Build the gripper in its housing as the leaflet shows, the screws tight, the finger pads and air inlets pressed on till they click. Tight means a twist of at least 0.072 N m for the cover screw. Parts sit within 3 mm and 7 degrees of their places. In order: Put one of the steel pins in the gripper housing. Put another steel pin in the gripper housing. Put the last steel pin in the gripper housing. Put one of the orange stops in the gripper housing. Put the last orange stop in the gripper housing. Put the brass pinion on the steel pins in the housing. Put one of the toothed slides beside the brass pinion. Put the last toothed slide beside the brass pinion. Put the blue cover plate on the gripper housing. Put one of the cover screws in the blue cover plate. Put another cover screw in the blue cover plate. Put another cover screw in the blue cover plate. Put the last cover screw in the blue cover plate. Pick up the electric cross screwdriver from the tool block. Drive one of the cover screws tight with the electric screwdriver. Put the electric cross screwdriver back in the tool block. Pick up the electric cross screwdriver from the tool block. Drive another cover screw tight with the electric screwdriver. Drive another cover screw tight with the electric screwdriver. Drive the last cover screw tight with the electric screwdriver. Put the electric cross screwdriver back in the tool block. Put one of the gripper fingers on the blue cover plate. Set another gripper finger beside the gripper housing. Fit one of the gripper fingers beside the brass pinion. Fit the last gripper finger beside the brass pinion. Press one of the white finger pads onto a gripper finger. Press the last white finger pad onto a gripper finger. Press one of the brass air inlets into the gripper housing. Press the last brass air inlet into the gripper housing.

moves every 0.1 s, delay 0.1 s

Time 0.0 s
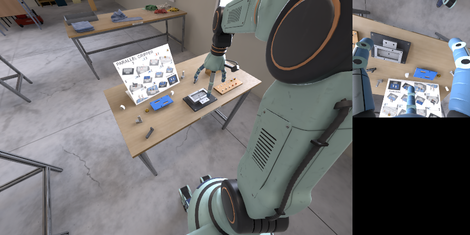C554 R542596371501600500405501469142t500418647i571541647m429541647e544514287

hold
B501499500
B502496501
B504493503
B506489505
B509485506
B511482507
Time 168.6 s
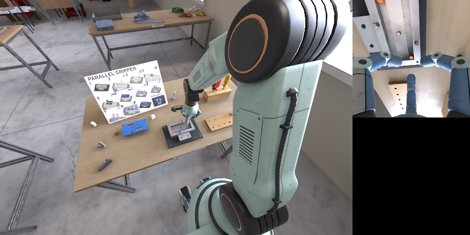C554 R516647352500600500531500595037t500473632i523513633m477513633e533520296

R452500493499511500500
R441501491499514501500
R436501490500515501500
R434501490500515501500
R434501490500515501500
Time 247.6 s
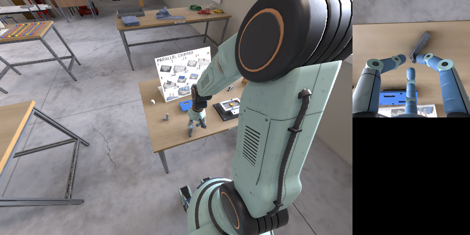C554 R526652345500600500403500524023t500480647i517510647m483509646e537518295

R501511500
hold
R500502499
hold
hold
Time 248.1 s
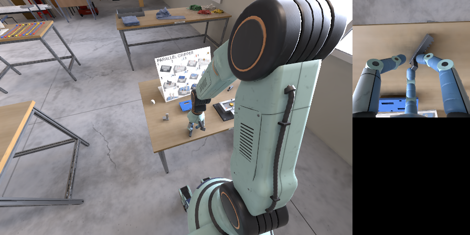C554 R527657345500600500403500524023t500480647i517510647m483509646e536521299

Ri491495500m509495500
Ri484491495m516491495
hold
Ri486492493m515492493
Ri480491488m521493488
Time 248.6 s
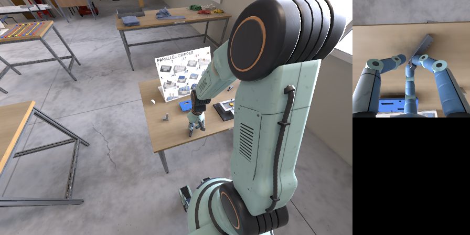C554 R527657345500600500403500524012t500480647i511503646m489502646e536521299

Ri480493488m521495489
Ri480495489
Ri480497489m519499490
hold
hold
R500496500
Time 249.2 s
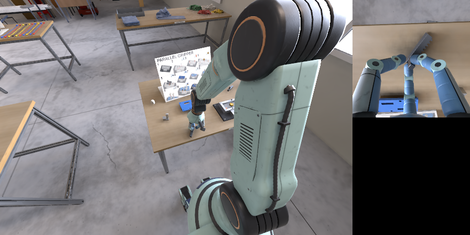C554 R527657345500600500403500524011t500480647i511500646m491499645e536521299

R500493500
R500492500
R500492500
hold
R500498500
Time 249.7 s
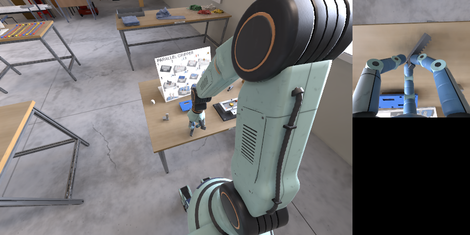C554 R527653345500600500403500524011t500480647i511500646m491499645e536519296

R500499500
hold
R500499500500501500500
R502495502500504500500
R505491504500509500500
R510489507500518500500
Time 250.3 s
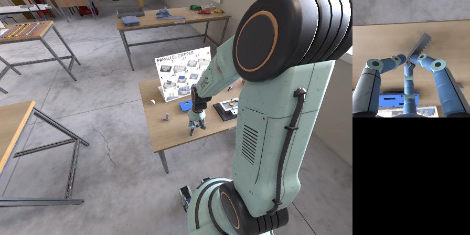C554 R527652345500600500404500526011t500480647i511500646m491499645e537519295

R515488511500527500500
R519489515499533501500
R521490516499538501500
R522492517500540501500
R522493517500540501500
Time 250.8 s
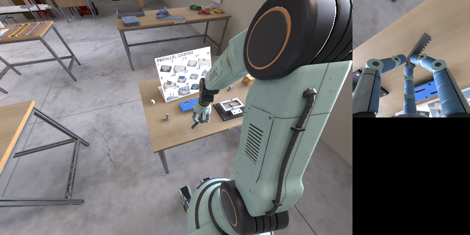C554 R535646351499600499431499572011t500480647i511500646m491499645e541518295

R522494517500540501500
R521495517500539500500
R521495516500540500500
R522495516501540501500
R522496516501540501500
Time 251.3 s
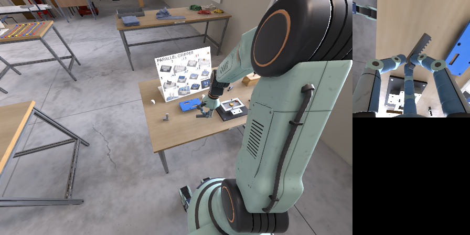C554 R549643361498600501508499600011t500480647i511500646m491499645e546520298

R522496517501540500500
R521497517501540500500
R521497516501540500500
R521497516501540500500
R522497516501540500500
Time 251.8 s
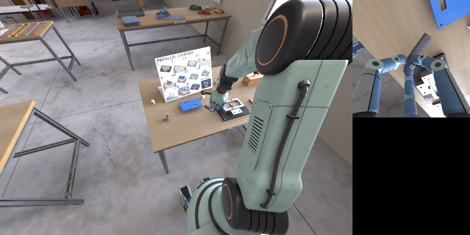C554 R561641370499600504575498566011t500480647i511500646m491499645e550523303

R522497516501540500500
R521498516501539499500
R521498517501540499500
R521499517501540499500
R521499517501540499500
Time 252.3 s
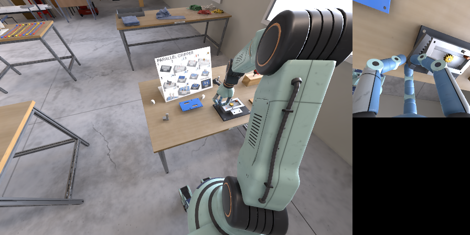C554 R573640380504600505600496495011t500480647i511500646m491499645e555527309

R521499517501540499500
R522500516501540499500
R521501516501539498500
R520501516501537498500
R518502515500535499500
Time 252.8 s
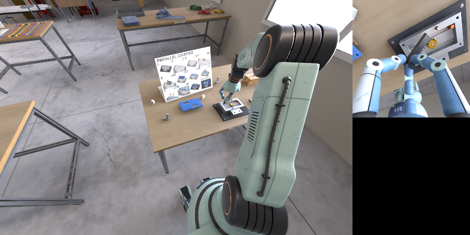C554 R584640388508600502574495433011t500480647i511500646m491499645e559533315

R514505511500527499500
R510507507500518499500
R505510503500509499500
R501512501
R499508500501500500500
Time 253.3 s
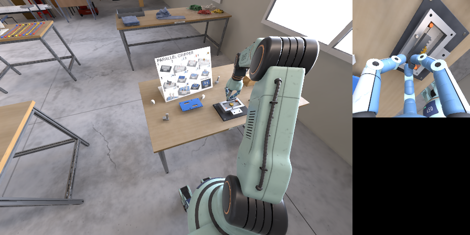C554 R591644393510600497537494407011t500480647i511500646m491499645e562541321

hold
hold
R501503499499500499500
R501506498499499498500
R500507498
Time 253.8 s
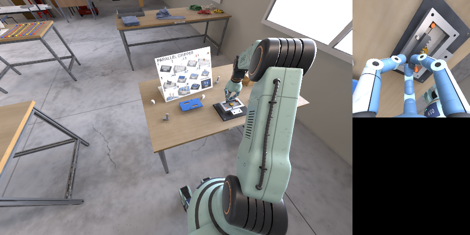C554 R591646392510599497538494408011t500480647i511500646m491499645e562542322

R500506499
R500506500
R500506500
R500505500
R500504500
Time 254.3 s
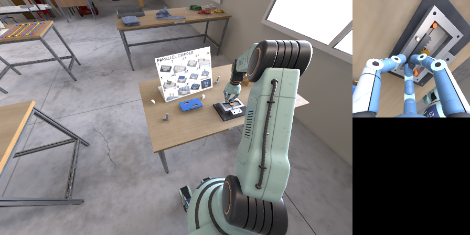C554 R591650392511599497538493408011t500480647i511500646m491499645e562543323

R500503500
hold
hold
hold
Ri490498495m509499496
Ri499500500m501500500
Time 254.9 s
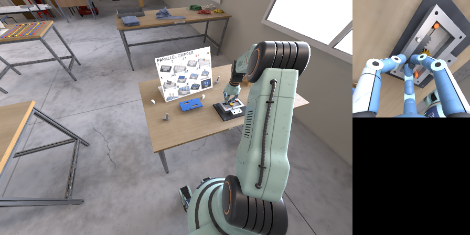C554 R591651392511599497538493408011t500480647i511500646m491499645e563543323

Rt500498500i502501500m498501500
Rt500495500i503502500m497503500
Ri508507499m491508500
Rt500499500i508509500m490510501
Rt500502500i505508500m493509501
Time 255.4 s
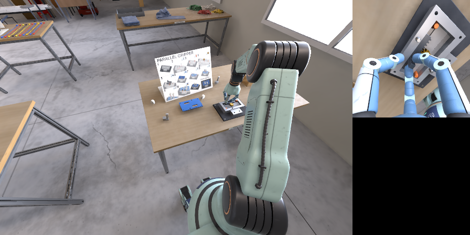C554 R591651392511599497538493408024t500476647i518506646m484505645e563543323

Rt500503500i501505501m498505501
R500497500
R500491500m501501501
R499485499
R498482497m500501500
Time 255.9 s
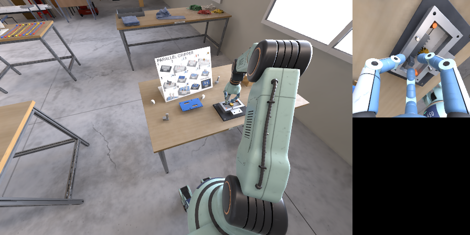C554 R591647392511599497538493408027t500478647i519511647m481510647e562541322

R493482490499499500500
R484485479499498500500
R477488470500497500500
R473491464500496500500
R471494462500495500500
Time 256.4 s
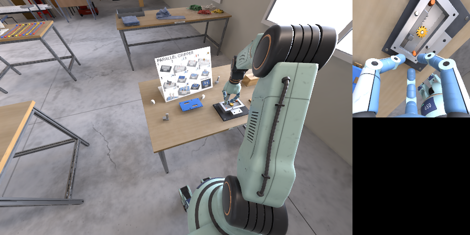C554 R582640379511599498543493410027t500479647i519511647m481511646e556529311

R471497462499496500500
R471499462499496500500
R473502465499496501500
R479504472499497501500
R487506482
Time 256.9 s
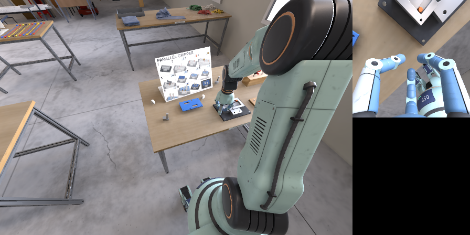C554 R567640361512599499549493413027t500479647i519511647m481511646e549519298

R494505491499499500500
R498502498
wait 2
R500500500
B500499500
B501497500
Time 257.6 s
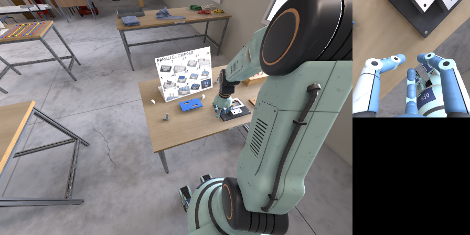C554 R565641358512599498550493414027t500479647i519511647m481511646e548519297

B502493500
B503489500
B504486500
B505483500
B505480500
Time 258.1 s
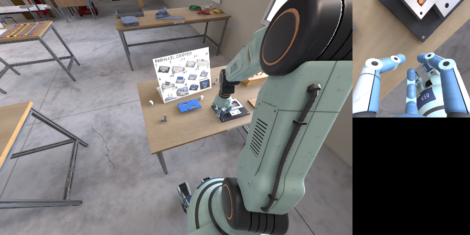C554 R565641358512599498550493414027t500479647i519511647m481511646e549519298

B506477500
B507474500
B508471499
B509469499
B509467500
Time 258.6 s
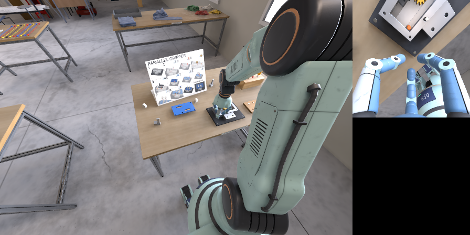C554 R565641358512599498550493414027t500479647i519511647m481511646e548519297

B509466500
B510464500
B510463500
B510462500
B511462500
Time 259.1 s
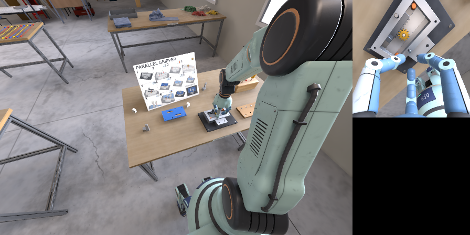C554 R565641358512599498550493414027t500479647i519511647m481511646e548519297

B511462500
B511462499
B510462499
B510463500
B510465500
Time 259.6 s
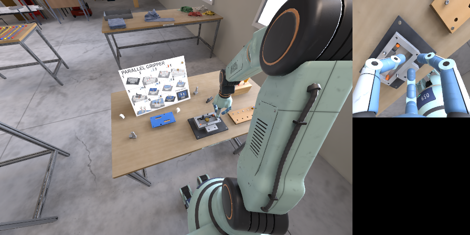C554 R565641358512599498550492414027t500479647i519511647m481511646e548519297

B509467500
B508469500
B508470500
B508473500
B507475500
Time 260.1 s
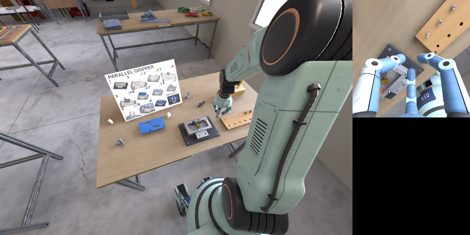C554 R565641358511599498550493414027t500479647i519511647m481511646e549519298

B506479499
B505482499
B504485500
B503488500
B502491500
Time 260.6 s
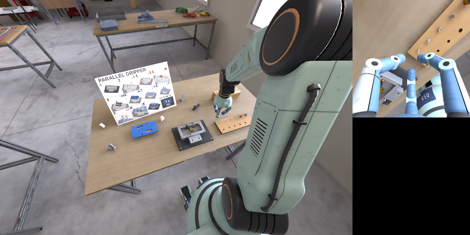C554 R565641358511599498550493414027t500479647i519511647m481511646e549519298

B501495500
hold
hold
hold
hold
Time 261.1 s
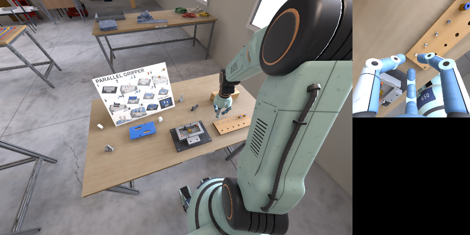C554 R565641358512599498550493414027t500479647i519511647m481511646e548519297

R496497503500499500500t500502500i498499500m501499500
R489494508500497501500t500505499i494497498m505497498
R477495516500495502500t500501500i499500500m501500500
R468498522500492503500m500500501
R462500527500491504500i502501501m499501501
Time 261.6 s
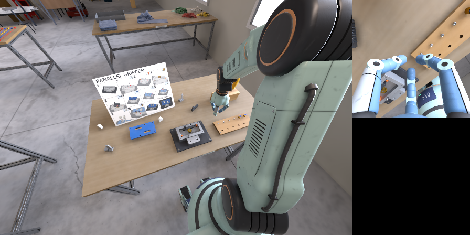C554 R558639364510600499555494417021t500481646i516509646m484510646e546520300

R459503529500490505500
R458506529501490504500
R459509529501490504500
R463512526500491504500
R469515522500493504500
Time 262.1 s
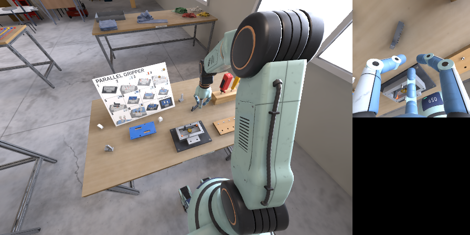C554 R536642379503600500570498429024t500480646i518510647m483510647e539529311

R482516513500496503500
R493514505501498501500
R499508501
hold
R500500500500500501500
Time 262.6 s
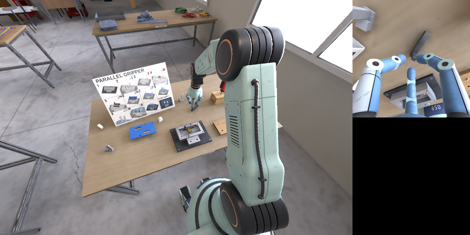C554 R529649384500600500574500433024t500480646i518510647m483510647e537534315

hold
hold
R501503500
R501507500500501499500
R501513500
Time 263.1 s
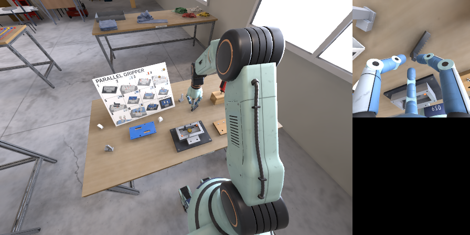C554 R529649384500600500574500433024t500480646i518510647m483510647e537534316

R501516501
R501513501
R500509500
hold
hold
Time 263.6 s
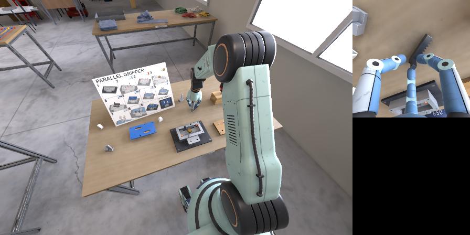C554 R529656385500600500574500432024t500480646i518510647m483510647e536537319

R500500500
hold
Ri491495500m509495500
Ri484491495m516490495
Ri484491494
Ri487493493m515491492
Ri480492489m521492488
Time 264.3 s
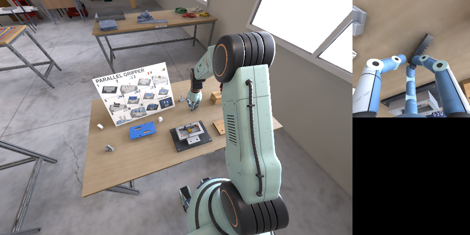C554 R529656385500600500574500432012t500480646i511504646m489503646e536537319

hold
Ri480496490m520496489
Rm519498490
Rm519499490
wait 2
R500495500
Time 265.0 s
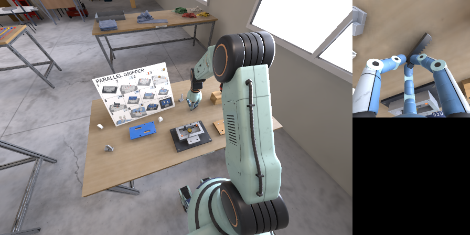C554 R529656385500600500574500432011t500480646i511500646m490499645e536537319

R500489500
R500481500
R500474499500499500500
R500470495500493500500
R500471490500485500500
